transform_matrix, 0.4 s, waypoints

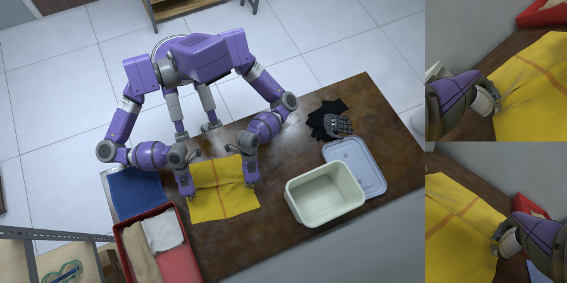R 527 -148 13, 3 0 -100, 99 -11 3, 7, tips 16 39 122, 23 60 124, 6 60 123, -10 41 61. L 560 96 13, 3 0 -100, -99 10 -3, 5, tips 16 -41 121, 23 -61 124, 6 -61 123, -10 -41 58. Base. Camera 768 -129 1200, -33 11 -94, 33 94 0
right matrix: 0.105 0.994 0.029 0.527 0.994 -0.105 -0.001 -0.148 0.002 0.029 -1.000 0.013; gripper: 0.007; thumb: 0.016 0.039 0.122; index: 0.023 0.060 0.124; middle: 0.006 0.060 0.123; ring: -0.010 0.041 0.061
left matrix: -0.103 -0.994 0.031 0.560 -0.995 0.103 0.001 0.096 -0.004 -0.030 -1.000 0.013; gripper: 0.005; thumb: 0.016 -0.041 0.121; index: 0.023 -0.061 0.124; middle: 0.006 -0.061 0.123; ring: -0.010 -0.041 0.058
base: 0.000 0.000 0.000

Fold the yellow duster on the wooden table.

right matrix: 0.104 0.994 0.027 0.527 0.995 -0.104 -0.002 -0.148 0.001 0.027 -1.000 0.012; gripper: 0.013; thumb: 0.016 0.033 0.124; index: 0.024 0.062 0.125; middle: 0.006 0.062 0.125; ring: -0.010 0.042 0.059
left matrix: -0.103 -0.994 0.029 0.561 -0.995 0.103 0.002 0.096 -0.005 -0.028 -1.000 0.012; gripper: 0.010; thumb: 0.015 -0.036 0.123; index: 0.023 -0.061 0.125; middle: 0.006 -0.061 0.124; ring: -0.010 -0.042 0.059
